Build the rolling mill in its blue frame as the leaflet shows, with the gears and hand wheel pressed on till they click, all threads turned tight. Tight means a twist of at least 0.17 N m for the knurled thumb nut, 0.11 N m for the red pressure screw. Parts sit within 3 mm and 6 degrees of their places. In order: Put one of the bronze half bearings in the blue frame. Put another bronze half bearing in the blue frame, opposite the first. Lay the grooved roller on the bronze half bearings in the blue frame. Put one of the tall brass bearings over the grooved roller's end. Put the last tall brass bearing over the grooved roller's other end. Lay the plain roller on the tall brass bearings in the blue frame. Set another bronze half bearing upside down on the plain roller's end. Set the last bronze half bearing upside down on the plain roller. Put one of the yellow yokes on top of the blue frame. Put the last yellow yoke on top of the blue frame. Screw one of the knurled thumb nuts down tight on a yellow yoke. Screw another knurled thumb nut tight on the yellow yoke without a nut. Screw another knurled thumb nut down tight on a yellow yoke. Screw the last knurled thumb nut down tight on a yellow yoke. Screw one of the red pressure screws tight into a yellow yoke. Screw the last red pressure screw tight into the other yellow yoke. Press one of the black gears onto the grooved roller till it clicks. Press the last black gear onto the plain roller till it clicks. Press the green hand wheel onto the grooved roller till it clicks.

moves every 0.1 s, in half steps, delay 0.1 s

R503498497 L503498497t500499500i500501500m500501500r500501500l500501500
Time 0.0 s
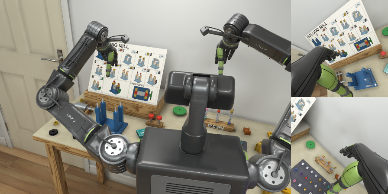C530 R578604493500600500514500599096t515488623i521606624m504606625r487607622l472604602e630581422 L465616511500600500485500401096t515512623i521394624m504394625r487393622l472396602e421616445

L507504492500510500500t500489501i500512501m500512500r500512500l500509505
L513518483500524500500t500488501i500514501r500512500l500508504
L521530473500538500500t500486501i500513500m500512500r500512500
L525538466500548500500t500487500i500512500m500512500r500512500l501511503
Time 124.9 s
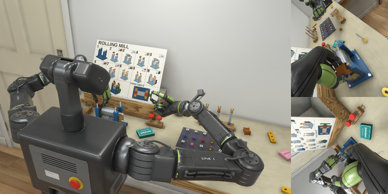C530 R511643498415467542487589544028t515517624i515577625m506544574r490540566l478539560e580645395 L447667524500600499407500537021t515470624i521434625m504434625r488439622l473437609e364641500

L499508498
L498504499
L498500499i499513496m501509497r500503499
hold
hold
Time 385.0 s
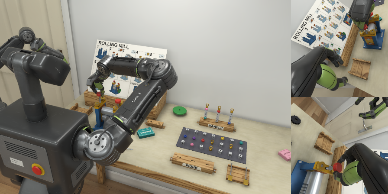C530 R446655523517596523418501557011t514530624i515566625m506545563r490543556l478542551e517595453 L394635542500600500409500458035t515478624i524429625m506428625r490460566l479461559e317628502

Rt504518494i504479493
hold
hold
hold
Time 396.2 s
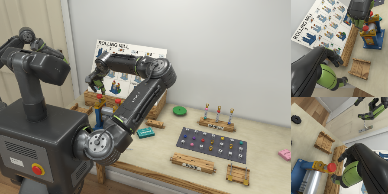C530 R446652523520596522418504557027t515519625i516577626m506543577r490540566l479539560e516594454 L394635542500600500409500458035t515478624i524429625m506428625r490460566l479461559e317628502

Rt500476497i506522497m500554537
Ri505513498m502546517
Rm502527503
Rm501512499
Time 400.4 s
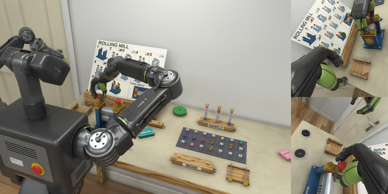C530 R448657519499600500418499558035t516526624i524571625m507581627r490540565l479539559e524606454 L393635542500600500409500458035t515478624i524429625m506428625r490460566l479461559e317628502

R468504557t501517495i497483497m500486496e447506551
R433500501t501513497i498488498m500492498r500500497l501501497e458484529
R435494445t499486504i501504502m500506503r500500502l500500502e487468496
R486494421t501480505r500500502l500500504e525476466
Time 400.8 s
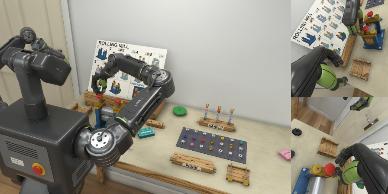C530 R444658529499600498419500558006t514541619i523562623m506562622r490540562l479539556e517607461 L395636542500600500409500459035t515478624i524429625m506428625r490460566l479461559e317628503

R548500431t503472507e553498449
R579500492t501484503r500500502e542522471
R568502552t500498501i500501500e510532507
R517506576t500504500m499490498e471522541
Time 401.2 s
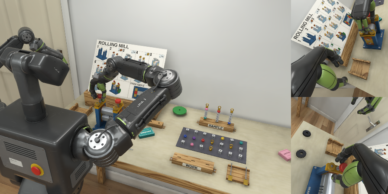C530 R447657518499600499418499558040t515520625i524569626m508579627r490540565l479539560e524606454 L394635541500600500409500458035t515478624i524429625m506428625r490460566l479461559e317628502

R468506564m499488497e448504549
R433500501i498494499m500497499e458482527
R438494442i499499500m500501500e487470496
R487492419e527476464
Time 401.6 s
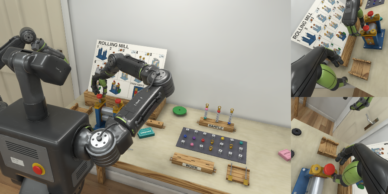C530 R444658529499600498419501558032t512522625i524570625m506568625r490540566l479539560e516607461 L394636543500600499409499458035t515478624i524429625m506428625r490460566l479461559e317629503

R534494429t512508500e548496452
R567496493t507507499e540518470
R564502551t502502500e510532507
R523506576m498489498e474522538
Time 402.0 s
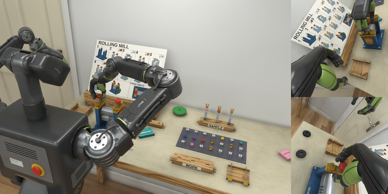C530 R447657518499600499418500557036t514524624i523570626m508580627r490540566l479539560e523605454 L393635541500600500409500458035t515478624i524429625m506428625r490460566l479461559e317629502

R473506563i498492499m499488498e450506550
R435498501m500497500e458484529
R436494443m500501500e487470496
R487492419t503501500e525476464
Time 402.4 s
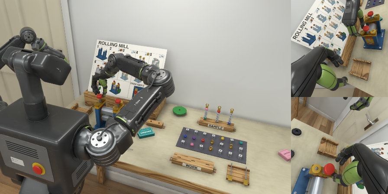C530 R444658529499600498419501558031t512523625i524570626m506568625r490540566l479539560e517607462 L395636543500600499409499459035t515478624i524429625m506428625r490460566l479461559e317628503

R534494427t511506500e548494452
R567498491t508507499e540518472
R564502551t502501500e510532507
R521506577m498489498e471524541
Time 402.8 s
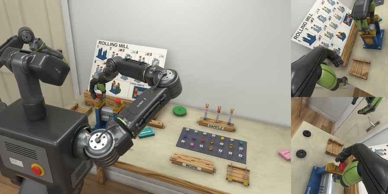C530 R447657518499600499418500557035t514524624i524569626m508580627r490540566l479539560e523605454 L393635541500600500409500458035t515478624i524429625m506428625r490460566l479461559e317628502

R473506563m499489498e450506550
R435498501m500498500e458482527
R438494444e487468494
R487492419502500501500e525476464
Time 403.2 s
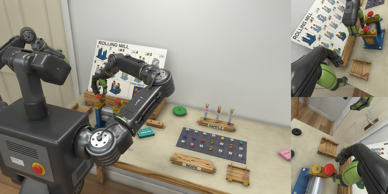C530 R444658529499600498419501558032t512522625i524570626m506568625r490540566l479539560e516607461 L395636543500600499409499459035t515478624i524429625m506428625r490460566l479461559e317628503

R534494429t512507500m500501500e550496452
R567498491t508507500e540520472
R566502551t502502500e510532507
R523506576m499489498e474524538
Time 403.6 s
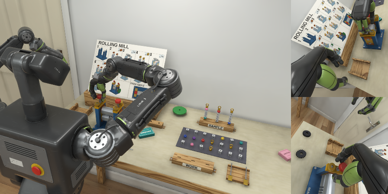C530 R447657518499600500418499557036t514524624i524569626m508579627r490540566l479539560e523605454 L393635541500600500409500458035t515478624i524429625m506428625r490460566l479461559e317628502

R473506563m499489497e450504550
R435498501m500498499e458482529
R438494444m500501500e487468494
R487492419t503501500e525476466
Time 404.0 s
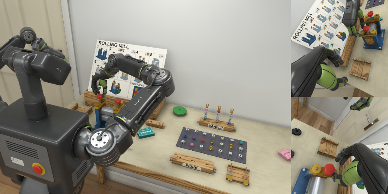C530 R444658529499600498418500558031t512523625i524570626m506568624r490540566l479539560e516607461 L395636543500600499409499459035t515478624i524429625m506428625r490460566l479461559e317628503

R534494427t511506501e548496452
R567498491t508507500e540520472
R566502551t502502500e510534509
R523506578m498490498e473524540
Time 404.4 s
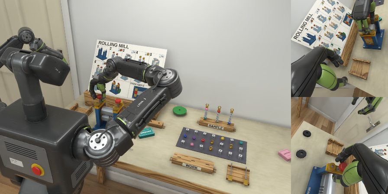C530 R447657518499600499418499557035t514524625i524569626m508579627r490540566l479539560e523605454 L393635541500600500409500458035t515478624i524429625m506428625r490460566l479461559e317629502

R473506563m499489498e450506550
R435498501m500498500e458482527
R436494448e484470497
R486494450e511484483
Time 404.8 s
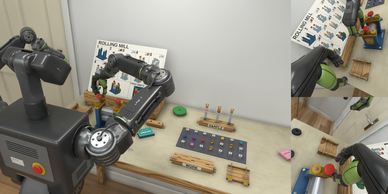C530 R444658529499600498418500558031t512523625i524570626m506568625r490540566l479539560e516607461 L395636543500600499409499459035t515478624i524429625m506428625r490460566l479461559e317628503

R526496475m500501500e524506482
R533496495t513510499
R518500503
Rt501501500
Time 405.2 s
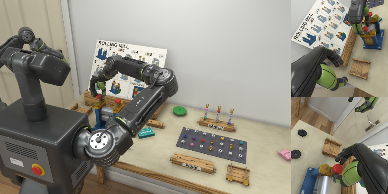C530 R445658523499600499418500558031t515524625i524569626m506570625r490540566l479539560e520605458 L393635541500600500409500458035t515478624i524429625m506428625r490460566l479461559e317629502

Rt497499500
Rt496499500
R502496494
R502496494
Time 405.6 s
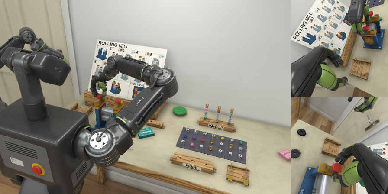C530 R446658524499600499419500558031t515524624i524569626m506570625r490540566l479539560e520606458 L394635542500600500409500458035t515478624i524429625m506428625r490460566l479461559e317629502

R504496495
R503496497t501500500
hold
hold
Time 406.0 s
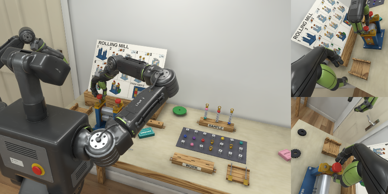C530 R446658523499600499419500558031t515524624i524569626m506570625r490540566l479539560e520606457 L394635542500600500409500458035t515478624i524429625m506428625r490460566l479461559e317629502

hold
R502500467502500501500
R507500448504498499500
R533500489
R548502542m500492498e501522511
